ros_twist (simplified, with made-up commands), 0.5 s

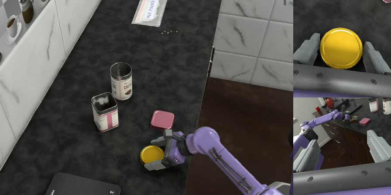R 449 -57 312, -24 96 -17, 95 20 -22, 94. L 332 628 19, 54 55 -64, 71 -70 0, 84. Camera -249 1019 1056, 58 -36 -73, -52 -86 1

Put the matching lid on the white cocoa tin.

right_twist: {linear: {x: 0.000, y: 0.000, z: 0.000}, angular: {x: 0.00, y: 0.00, z: 0.00}}
right_gripper: {position: 0.094}
left_twist: {linear: {x: 0.107, y: -0.034, z: 0.117}, angular: {x: 0.00, y: 0.01, z: -0.07}}
left_gripper: {position: 0.074}
